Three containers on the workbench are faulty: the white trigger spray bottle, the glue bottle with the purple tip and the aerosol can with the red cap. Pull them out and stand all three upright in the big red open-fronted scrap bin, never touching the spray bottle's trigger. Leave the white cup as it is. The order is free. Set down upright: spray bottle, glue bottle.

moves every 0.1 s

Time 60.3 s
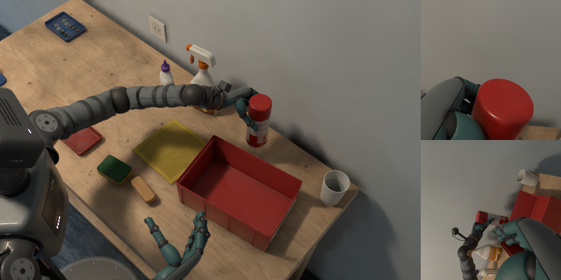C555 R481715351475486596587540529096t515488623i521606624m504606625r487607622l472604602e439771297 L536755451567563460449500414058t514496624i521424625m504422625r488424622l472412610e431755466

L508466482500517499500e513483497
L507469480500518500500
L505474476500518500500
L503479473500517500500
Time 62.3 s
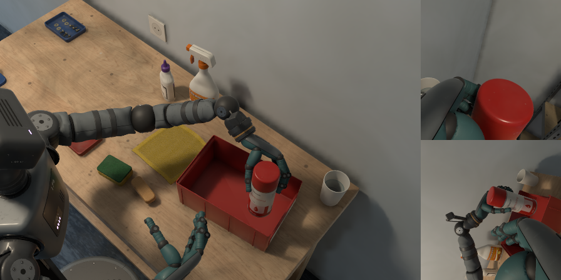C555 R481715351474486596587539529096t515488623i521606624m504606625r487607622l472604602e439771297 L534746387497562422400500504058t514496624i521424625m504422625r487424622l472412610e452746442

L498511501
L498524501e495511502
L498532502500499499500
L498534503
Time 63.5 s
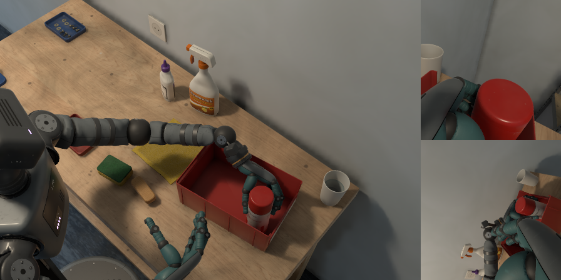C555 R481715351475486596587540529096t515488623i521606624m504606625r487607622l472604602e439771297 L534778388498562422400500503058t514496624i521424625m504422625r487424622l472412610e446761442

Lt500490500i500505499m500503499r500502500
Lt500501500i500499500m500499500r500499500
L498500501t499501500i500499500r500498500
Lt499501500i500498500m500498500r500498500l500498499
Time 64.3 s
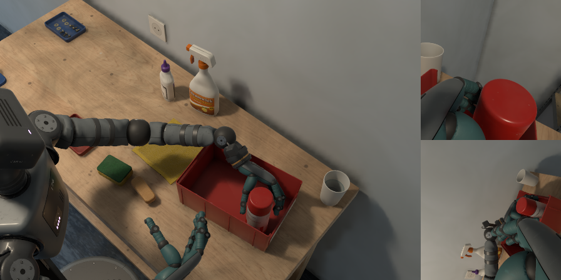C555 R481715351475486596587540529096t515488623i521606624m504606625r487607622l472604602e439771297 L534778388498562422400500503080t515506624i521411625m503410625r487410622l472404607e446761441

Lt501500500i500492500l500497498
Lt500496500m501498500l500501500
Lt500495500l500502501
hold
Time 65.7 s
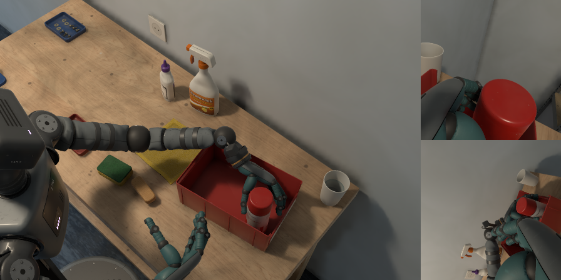C555 R481715351475486596587539529096t515488623i521606624m504606625r487607622l472604602e439771297 L534778388498562422400500503079t515501624i521406625m504406625r487405622l472405607e446764437

hold
L499490507
L498480515
L497470523
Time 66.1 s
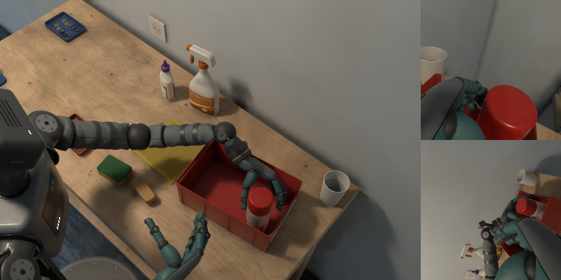C555 R481715351475486596587539529096t515488623i521606624m504606625r487607622l472604602e439771297 L534774391498562422400500503079t515501624i521406625m504406625r487405622l472405607e446762439

L494464530500499500500
L487467536500497500500
L479474541500495500500t500501500i500498500m500498500r500499500l500499499
L472481543500494500500
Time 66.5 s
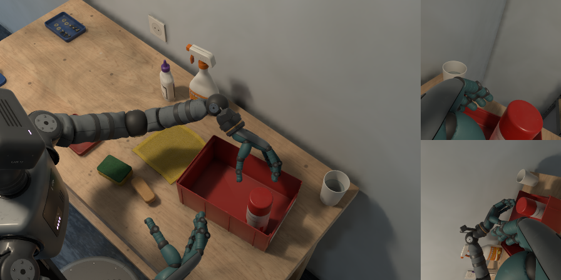C555 R481715351474486596587539529096t515488623i521606624m504606625r487607622l472604602e439771297 L529760406502563422400500498080t515501624i521406625m504406625r487405622l472405607e443759450

L468486542500494500500
L466490542499494500500l500499500
L465491542499494500500
L464491541500494501500
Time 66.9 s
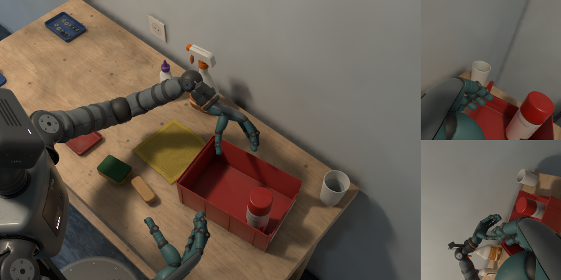C555 R481715351474486596587540529096t515488623i521606624m504606625r487607622l472604602e439771297 L515755426510562422401501488082t515502624i521404625m504405625r487405622l472403606e429762464

L464492539500494501500
L463493539500494500500
L462492539500493500500
L462492538499493500500
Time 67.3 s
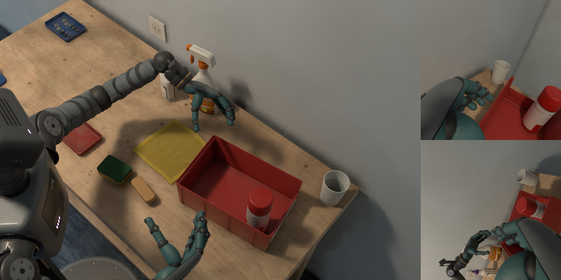C555 R481715351474486596587540529096t515488623i521606624m504606625r487607622l472604602e439771297 L499751444518563424403500477082t515502624i521404625m504405625r487405622l472403606e412761474

L461493538499494500500
L461494538500494500500
L461495537500494500500
L460495537500494500500
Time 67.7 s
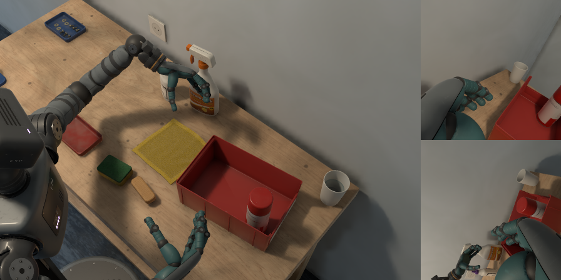C555 R481715351474486596587539529096t515488623i521606624m504606625r487607622l472604602e439771297 L483749461526562426406501467082t515502624i521404625m504405625r487405622l472403606e396762477

L460495537500493501500
L461496539500493501500
L463496540500493500500
L465497542500492500500
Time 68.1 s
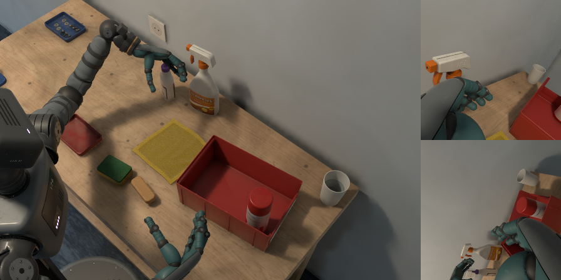C555 R481715351474486596587539529096t515488623i521606624m504606625r487607622l472604602e439771297 L466746478534562430410501457082t515502624i521404625m504405625r487405622l472403606e389765476

L467498544500491500500
L471498546499491500500
L475499547499491501500
L478503549500490501500
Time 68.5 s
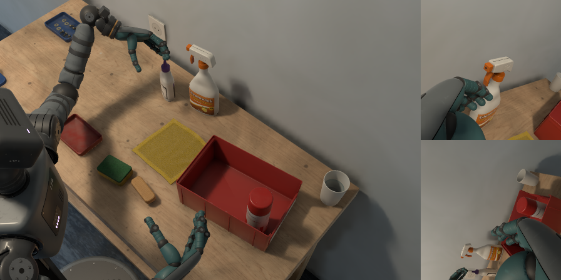C555 R481715351474486596587539529096t515488623i521606624m504606625r487607622l472604602e439771297 L454745499543562434417500445082t515502624i521404625m504405625r487405622l472403606e387762478

L480508550501490500500
L480513549500491500500
L480518547500491500500
L482525544500491500500
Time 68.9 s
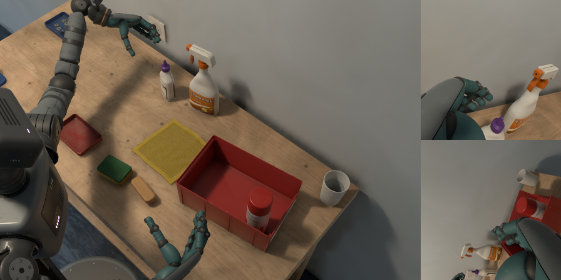C555 R481715351475486596587540529096t515488623i521606624m504606625r487607622l472604602e439771297 L446750520552562441425500434082t515502624i521404625m504405625r487405622l472403606e386756480

L485531539500492500500
L494535523500494500500
L504533506501496501500
L505522499
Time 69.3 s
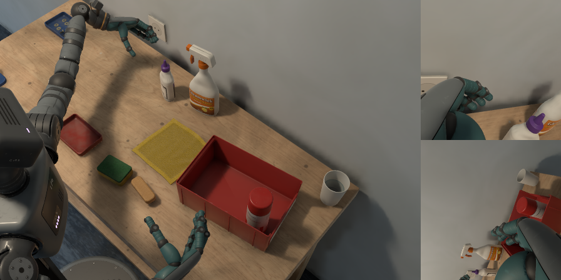C555 R481715351475486596587540529096t515488623i521606624m504606625r487607622l472604602e439771297 L444763532557562446431500428082t515502624i521404625m504405625r487405622l472403606e386756480

L501507499500499500500
hold
hold
hold
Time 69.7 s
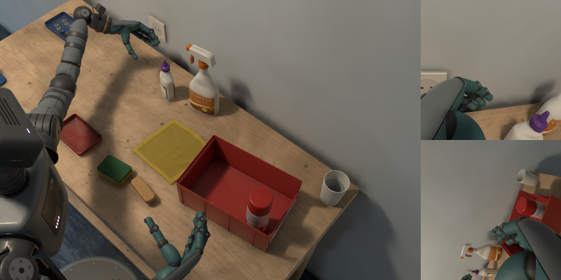C555 R481715351475486596587540529096t515488623i521606624m504606625r487607622l472604602e439771297 L445765532557562446432500427082t515502624i521404625m504405625r487405622l472403606e386757480

hold
L499500498
L499500497
hold
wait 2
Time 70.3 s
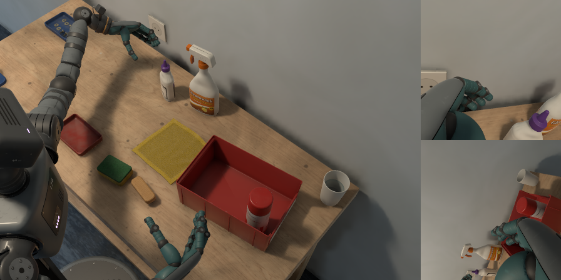C555 R481715351475486596587540529096t515488623i521606624m504606625r487607622l472604602e439771297 L445766531557562446432500427082t515502624i521404625m504405625r487405622l472403606e386758480

L508507490
L518517482
L524523477
L525525475t500497500i500502500m500503500r500502500l500502501e502525484
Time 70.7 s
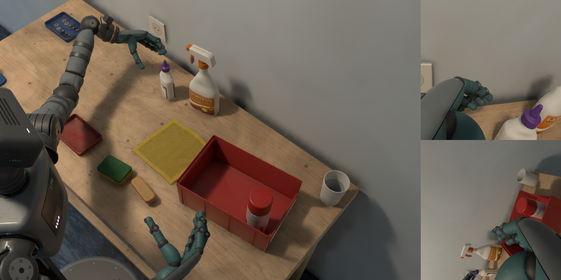C555 R481715351475486596587540529096t515488623i521606624m504606625r487607622l472604602e439771297 L452772525557562446432500427082t515502624i521404625m504405625r487405622l472403606e387766475

L523524477t500491500i500508500m500508500r500508500l500507503
L518520481t500498500i500501500m499500500r500505500l500506502
L513514485t500492501i500504501m500502500r500505500l500505502
L509510489t500498500i500502500m500502500r500502500
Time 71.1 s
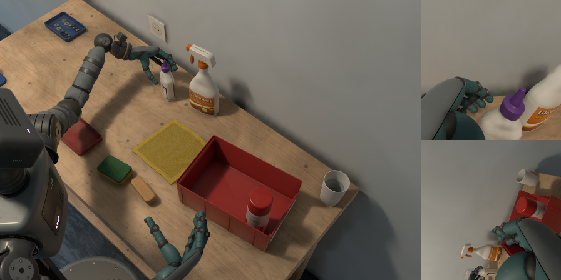C555 R481715351475486596587540529096t515488623i521606624m504606625r487607622l472604602e439771297 L461781517557562446432500427073t515496625i521408626m504408625r487411622l473412610e388774469

L504505494t500496500m500505500r500504500l500501500
L500501498i500502500m500505500
Lt500498500i500504500m500504500
Lt500497500m500505500r500504500l500503500
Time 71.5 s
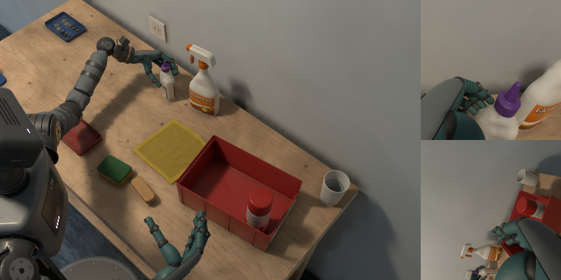C555 R481715351475486596587540529096t515488623i521606624m504606625r487607622l472604602e439771297 L462783515557562446432500427063t515492625i521413626m504414625r487415622l473413610e388775468

Lt500496500m500505500r500505500l500504500
Lt500496500i500504500m500505500r500505500
Lt500496500m500505500r500505500l500503499
Lt500496500i500504500m500505500r500505500l500503500
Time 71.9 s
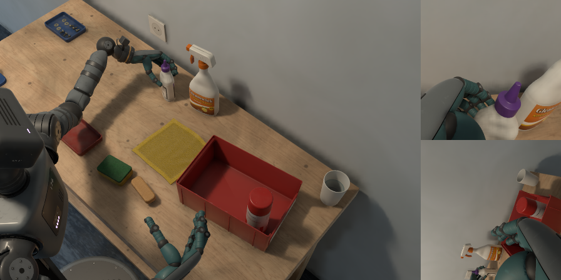C555 R481715351475486596587540529096t515488623i521606624m504606625r487607622l472604602e439771297 L462783515557562446432500427053t515487625i521418626m504420626r487421622l473418609e388775468

Lt500496500i500504500m500505500r500505500l500504500
Lt500496500i500505500m500505500r500505500l500505500
Lt500501500i500505500m500505500r500505500
Li500506500m500506500r500501500l500504500
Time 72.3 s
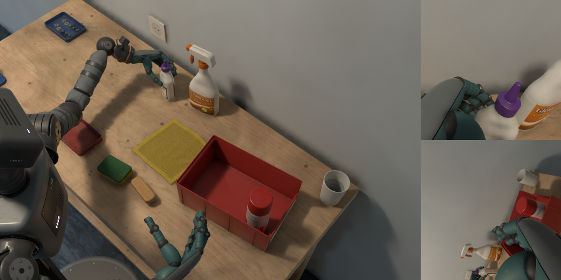C555 R481715351475486596587540529096t515488623i521606624m504606625r487607622l472604602e439771297 L462783515557562446432500427046t515485625i521423626m504426626r487426622l473423609e388775468

Li500506500m500500499l500505500
Li500506500
Li500507500l500505500
Li500507500l500505500
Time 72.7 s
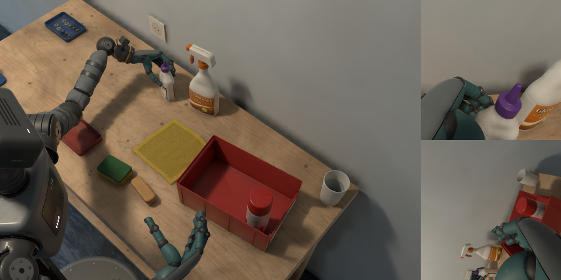C555 R481715351475486596587540529096t515488623i521606624m504606625r487607622l472604602e439771297 L462783515557562446432500427043t515487625i521431626m504426625r487426622l473429609e388775468

Lt500494499i500504499r500501500
Lt501483498i500507498m500503500r500502499
Lt502474495i499511496m500506499r500504499
Lt502473494i499514495
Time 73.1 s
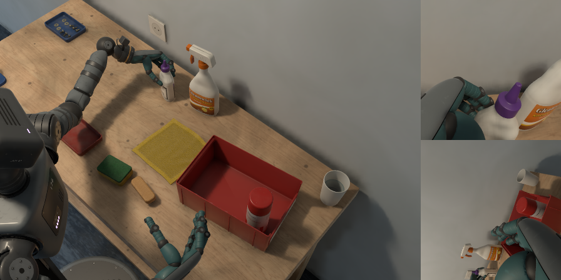C555 R481715351475486596587540529096t515488623i521606624m504606625r487607622l472604602e439771297 L462783515557562446432500427039t515484624i521432626m504428625r487428621l473432609e388775468

Lt502473494i499517495m500508498
Lt501481497i500514497m500506499l500502500
Lm500505499
Li500513497
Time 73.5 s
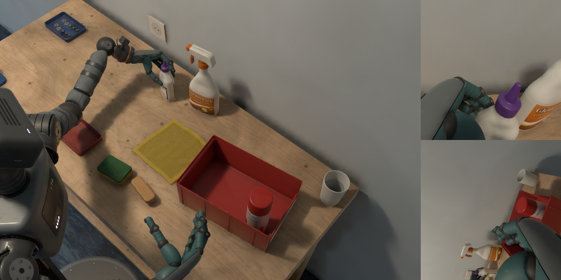C555 R481715351475486596587540529096t515488623i521606624m504606625r487607622l472604602e439771297 L462783515557562446432500427038t515484625i521433626m504429625r487429621l473434609e388775468

L499498499t501480496i499512497
L499493499
L499486498
L498476495t501478496i500513496
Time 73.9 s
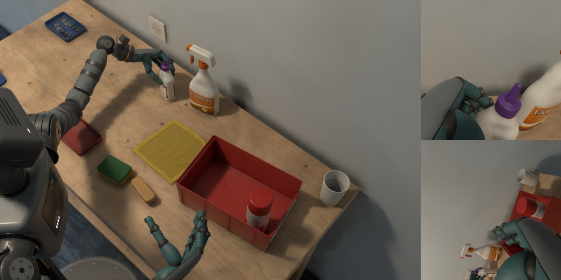C555 R481715351474486596587540529096t515488623i521606624m504606625r487607622l472604602e439771297 L462781515557562446432500427038t515484624i521433626m504429625r487429621l473434609e388775469

L496469490t502476495i500514496m501505499
L495466479500498500500t502473494i499516495m501506498r501503500
L495467468500497500500t502472493
L498470459500496499500
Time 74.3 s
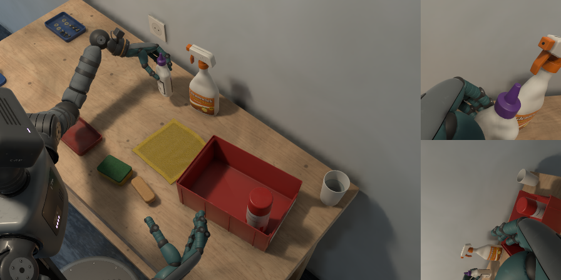C555 R481715351474486596587539529096t515488623i521606624m504606625r487607622l472604602e439771297 L460767507558563448434500425038t515483624i521433626m504429625r488429622l473434609e386775468

L502473454500495499500r500504499
L510475453500495500500
L518477454500496500500
L525479456499496500500
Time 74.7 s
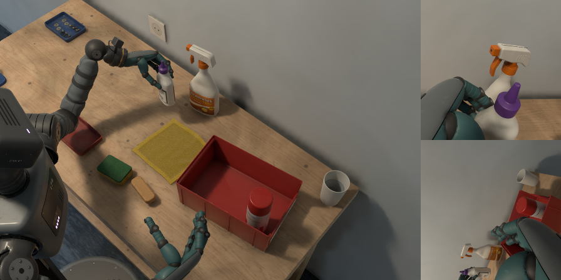C555 R481715351475486596587540529096t515488623i521606624m504606625r487607622l472604602e439771297 L465756487562563453440501420037t515483624i520433626m504429625r487429622l473434609e385779465

L528480459499496499500
L530482460500496499500
L532483460500495500500
L534485461499495500500
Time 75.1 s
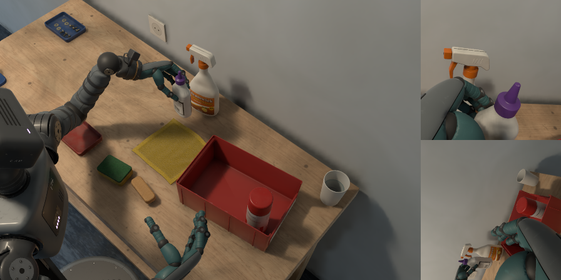C555 R481715351475486596587540529096t515488623i521606624m504606625r487607622l472604602e439771297 L479749469565563458446500416037t515483624i520433626m504429625r487429622l473434609e393773470

L535487462499495499500
L535490464500495499500
L535492466500496499500e544482499
L537494467499496500500
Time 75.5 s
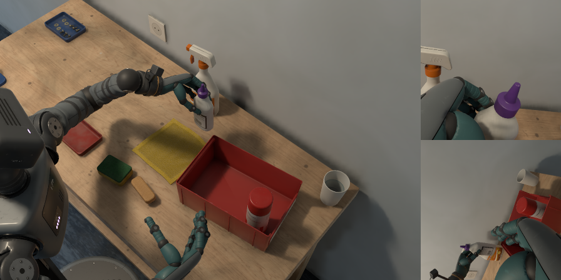C555 R481715351475486596587540529096t515488623i521606624m504606625r487607622l472604602e439771297 L496745453569563463452501412037t515483624i520433626m504429625r487429622l473434609e409763474

L539496465499497500500
L540498465500497499500
L539499464500496499500
L536500461500494500500
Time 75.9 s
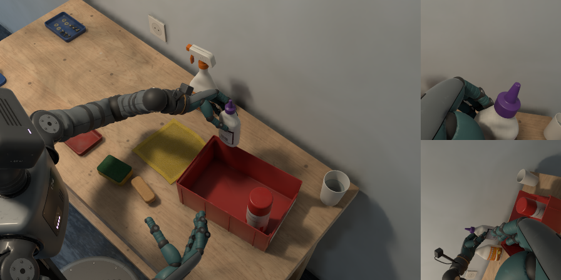C555 R481715351475486596587540529096t515488623i521606624m504606625r487607622l472604602e439771297 L514744438571562467457500410037t515483624i520433626m504429625r487429622l473434609e431761462

L532501458500492500500
L526501454500490500500
L518503452500487499500
L510508460500488499500e519496460
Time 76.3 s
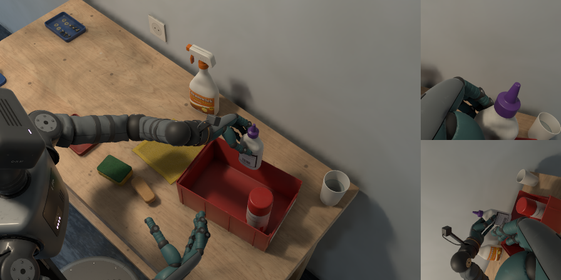C555 R481715351475486596587540529096t515488623i521606624m504606625r487607622l472604602e439771297 L527746419575562479472500404037t515483624i520433626m504429625r487429622l473434609e447759442

L503514473500491499500e509500474
L500511488
L499504498499499500500
hold
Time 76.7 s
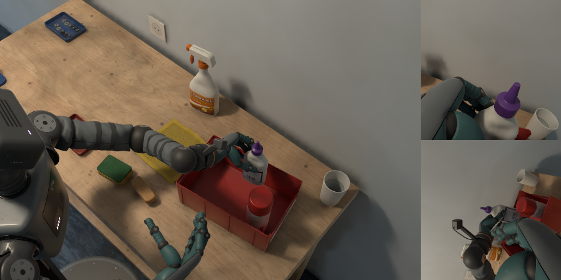C555 R481715351475486596587539529096t515488623i521606624m504606625r487607622l472604602e439771297 L528750411577562485481501402037t515483624i520433626m504429625r487429622l473434609e449759434

hold
hold
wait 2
L498499502
hold
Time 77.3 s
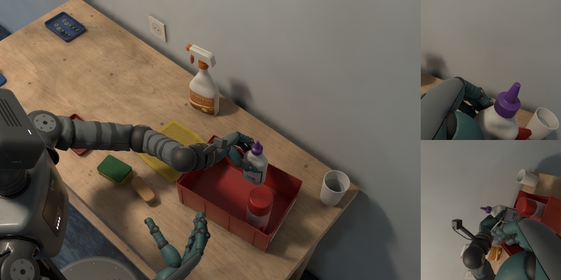C555 R481715351474486596587539529096t515488623i521606624m504606625r487607622l472604602e439771297 L528750411577562485480500402037t515483624i520433626m504429625r487429622l473434609e449759435

hold
L499498501
hold
L498506501
L498521501
